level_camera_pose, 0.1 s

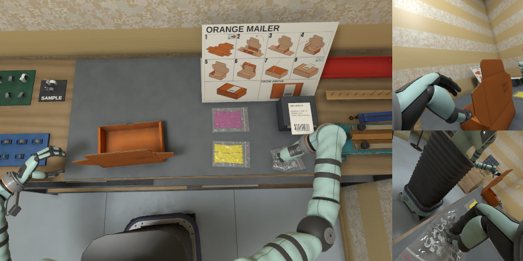R 300 982 178, -3 100 -3, -98 -4 -22, 0, tips 12 23 103, 17 35 103, 4 36 104. L -404 832 143, 79 58 21, -20 55 -81, 42, tips 13 -12 104, 18 -66 105, 3 -67 105. Base. Camera 1808, 0 96 28, 100 0 0
R575746295497600497402496478000t500500500i500500500m500500500 L399708286579558521480555419042t500500500i500500500m500500500 B500500500

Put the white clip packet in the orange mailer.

R575739295497600497402496478000t503512497i499492496m500495497
